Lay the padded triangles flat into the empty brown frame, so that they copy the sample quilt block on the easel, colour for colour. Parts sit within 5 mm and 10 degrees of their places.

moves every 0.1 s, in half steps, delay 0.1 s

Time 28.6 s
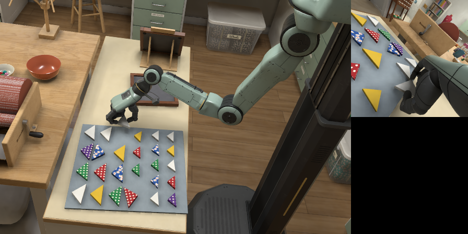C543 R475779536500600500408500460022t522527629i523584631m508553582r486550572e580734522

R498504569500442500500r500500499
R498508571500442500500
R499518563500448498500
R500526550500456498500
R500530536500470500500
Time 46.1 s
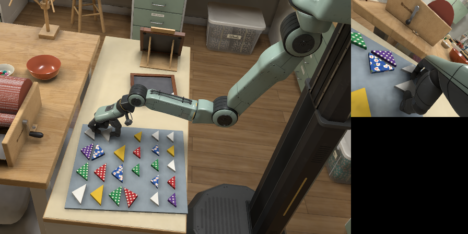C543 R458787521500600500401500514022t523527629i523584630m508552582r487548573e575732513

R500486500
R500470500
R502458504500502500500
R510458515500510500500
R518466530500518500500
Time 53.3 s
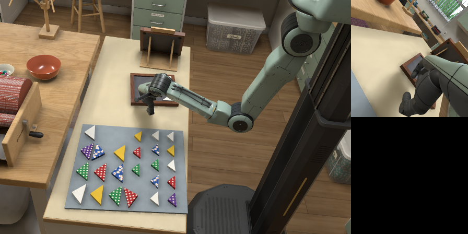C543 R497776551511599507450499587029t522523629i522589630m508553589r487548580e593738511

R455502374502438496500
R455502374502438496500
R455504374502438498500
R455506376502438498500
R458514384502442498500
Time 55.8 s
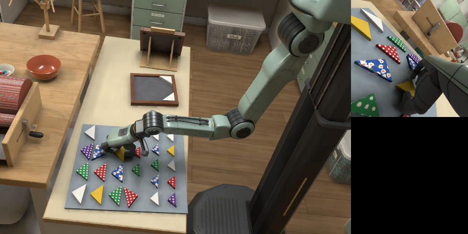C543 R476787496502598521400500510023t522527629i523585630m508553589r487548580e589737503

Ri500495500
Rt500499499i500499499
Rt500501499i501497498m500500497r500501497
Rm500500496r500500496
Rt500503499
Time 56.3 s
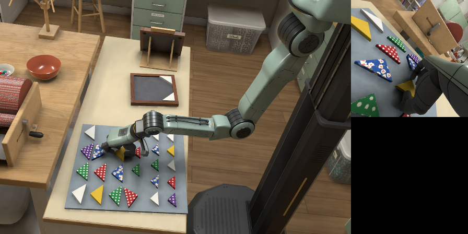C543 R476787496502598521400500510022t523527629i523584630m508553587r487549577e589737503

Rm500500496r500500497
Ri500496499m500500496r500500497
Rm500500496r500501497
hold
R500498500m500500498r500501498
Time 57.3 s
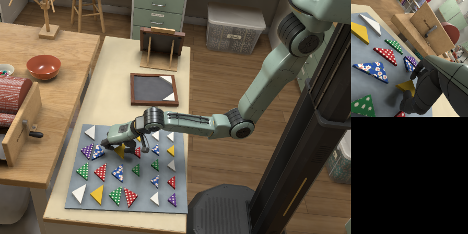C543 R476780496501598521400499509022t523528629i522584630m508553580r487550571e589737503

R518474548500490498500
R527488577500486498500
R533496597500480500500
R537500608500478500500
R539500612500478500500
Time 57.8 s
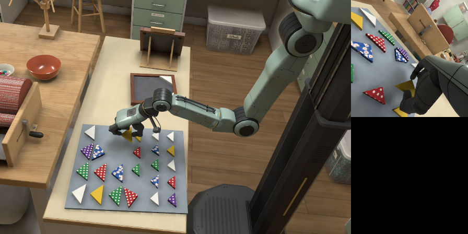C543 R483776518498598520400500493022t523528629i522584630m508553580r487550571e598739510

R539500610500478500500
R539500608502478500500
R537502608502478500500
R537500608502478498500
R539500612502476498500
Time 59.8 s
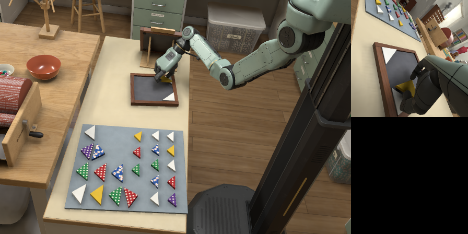C543 R517780616485598515429500430022t522527629i523584630m508553580r487550571e586723558

R500500500t500501499i501497499
Rm500500501r500500501
hold
R500504498m500500502
R498508498
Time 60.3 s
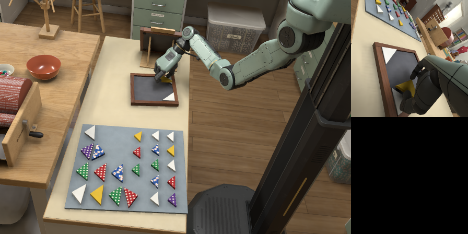C543 R517780616485598515429500430022t522527629i523584630m508553581r487550572e586723558

R498510498
R500508500
R500508500
R500510500
R500506502
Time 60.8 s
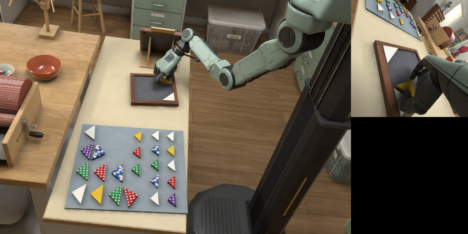C543 R516783616485598515429500430022t522527629i523584630m508553582r487550572e586723558

R502502504
hold
R502498502
R502498502
hold
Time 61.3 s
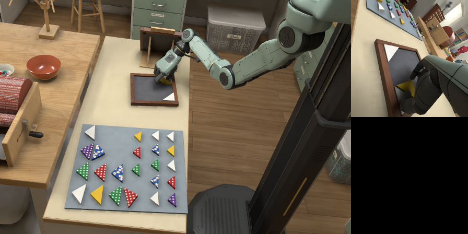C543 R517783617485598515429500430022t522527629i523584630m508553582r487550572e586723559

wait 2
Ri500499500
Rt500499500i500501500
hold
Rt500498500i500501500
Rt499496500i499504500m500500503r500499503
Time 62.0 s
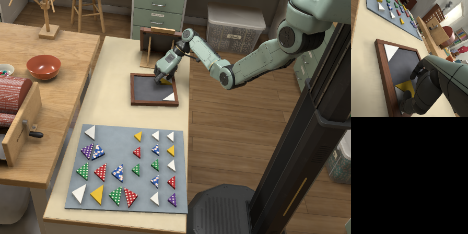C543 R517783617485598515429500430023t522526629i523585630m508553582r487550572e586723559

Rt500497500m500500505r500499505
Rm500500506r500499505
Rr500500504
hold
Rm500500501
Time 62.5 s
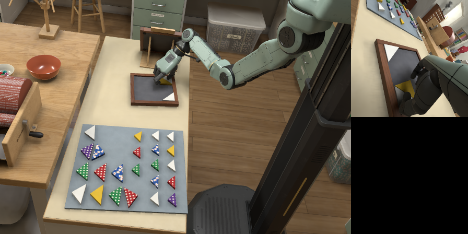C543 R517783617485598515429500430028t522523629i522589631m508553589r487549579e586723559

Rr500500501
Rm500500501
hold
R500496498
R500492498
R494482487
R487474471500504498500
R471472443498510498500
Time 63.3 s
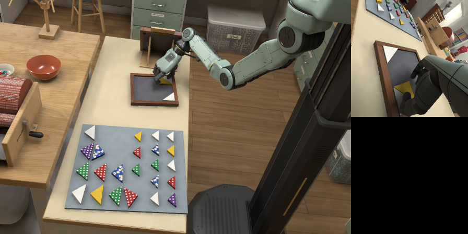C543 R516780614485598515429500430028t522523629i522589631m508553590r487549580e587724556

R456476413496514498500
R445486394496514496500
R442494386496516496500
R442500382496518498500
R442500382496518498500
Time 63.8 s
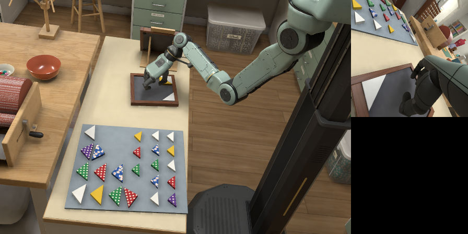C543 R503776588491599514419501441028t522523629i522589631m508553590r487549580e587733538

R442500384496516498500
R442500382496516498500
R440500382494518499500
R442500384494518501500
R442500384496516500500
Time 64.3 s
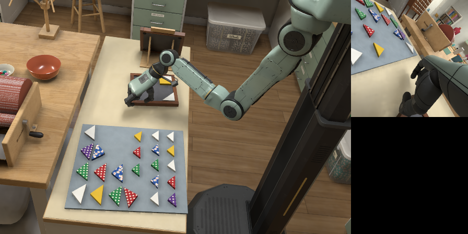C543 R487776555496599511410501456028t522523629i522589631m508553590r487549580e587736524

R442500384496516500500
R442500384494518501500
R442500384494518501500
R440500382494516501500
R440500384494516501500
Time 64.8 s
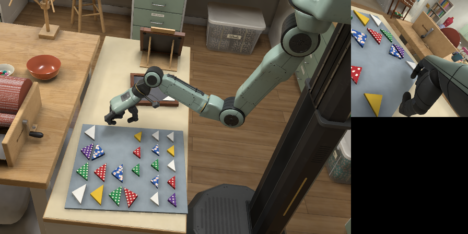C543 R471776522498600508404501472028t522523629i522589631m508553590r487549580e581735514

R440498384494518501500
R442500384496518500500
R442502384496516500500
R442504384494516501500
R443510390494516501500
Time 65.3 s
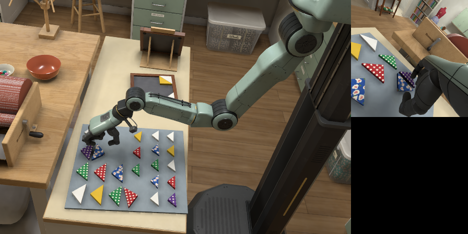C543 R455776489500600503401501488028t522523629i522589631m508553590r487549580e568729503

R448520401496516500500
R463524428496510502500
R479522456498506502500
R490514483
R496508496
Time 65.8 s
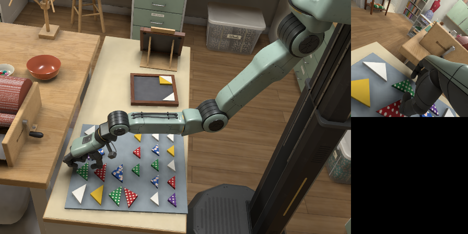C543 R445782468501600500400501498028t522523629i522589631m508553590r487549580e558722494

R498504502
hold
hold
hold
R494510503
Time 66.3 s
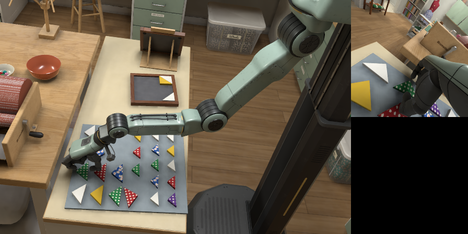C543 R445782469500600500400500498028t522523629i522589631m508553590r487549580e558722495

R488522503
R492522501
R498516500
R500508500
hold
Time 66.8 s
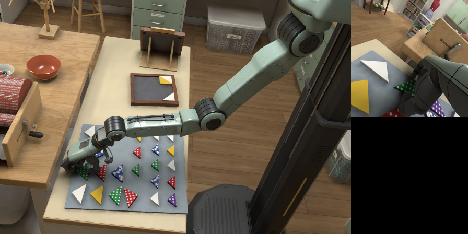C543 R443787469500600500400500498028t522523629i522589631m508553590r487549580e556721494

hold
Rt500502500i500498500
Rt500505500i501495500
R502502500t500505500
Rt500505500i501495500
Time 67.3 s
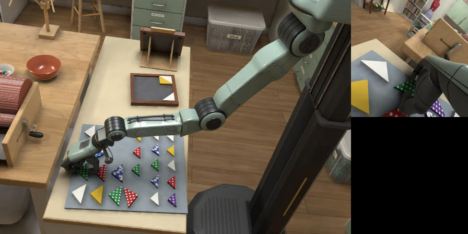C543 R443787469500600500400500498023t523527629i523585631m508553590r487549580e556721494

Rt499500500i500499500
Rt500501499i500497499m500500499r500500499
Rm500499496r500500496
Rt500503499i500496499
Rm500500496r500500496
Rm500500496r500500497
Rm500500496r500500497
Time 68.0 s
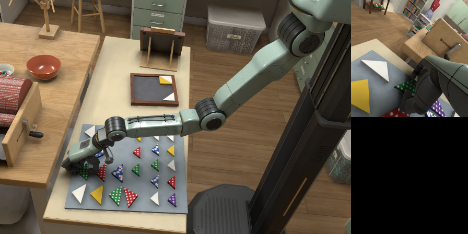C543 R443787469500600500400500498022t522527629i522584630m508552585r487549575e556721494

R500500500
R500496500m500501498r500501498
R500488500
R500470500t500502499i500497499
R500458504500502500500
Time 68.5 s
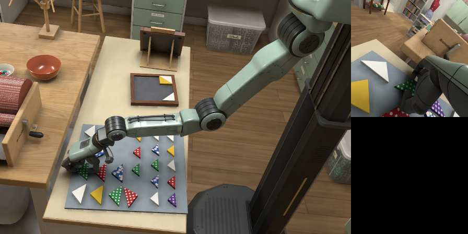C543 R443785469500600500400500498022t522527629i522584631m508553581r487550572e557721495

R508458515500504500500m500500501r500500501
R517466528500506500500t500501499
R532478553500510500500
R545492575500514500500
R555500590500516498500
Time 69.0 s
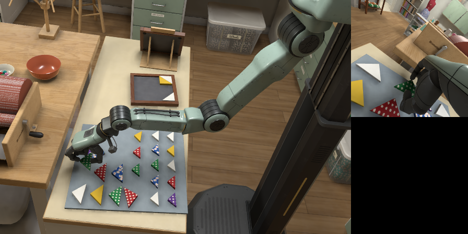C543 R449776478499600500400499505022t523527629i522584631m508553582r487550573e565727499

R560500598500518498500t500502500i501496499
R560502602500518500500t500502499m500500499r500500499
R560502602500518498500
R562502602502520498500
R562502602502520498500
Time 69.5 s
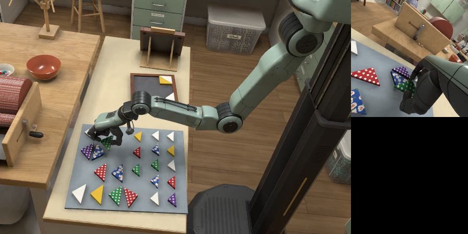C543 R465776505499600499402500522022t523527629i523584631m508553581r487550572e582735508

R562502602502520498500
R560500604502520500500
R562502604502518500500
R562502602500518498500
R562502602500520498500
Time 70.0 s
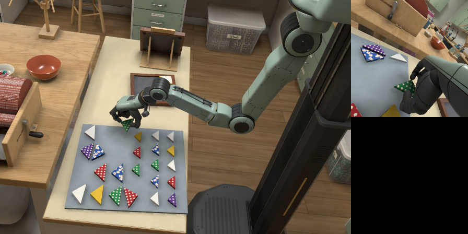C543 R482776533499600499408499539022t523527629i523584631m508553581r487550572e596739512

R562502604502520498500
R562502604502520498500
R560500602502520500500
R560500602502520500500
R562500602502518498500
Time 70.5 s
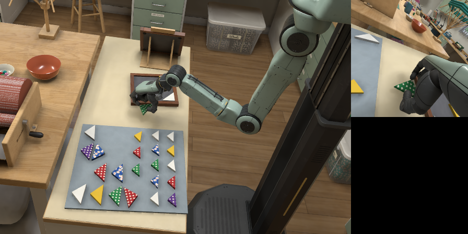C543 R499776561499600499417500556022t523527629i523584631m508553581r487550572e604740514

R562504602502518498500
R560506600502520500500
R553510589502518498500
R545512573504514498500
R530516551504510500500
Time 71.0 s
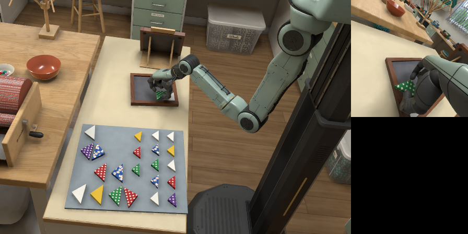C543 R515778587500600499427501569022t523527629i523584631m508553581r487550572e605740517

R517516528
R507510511
R500504502
R500502500
Rm500500501r500500501
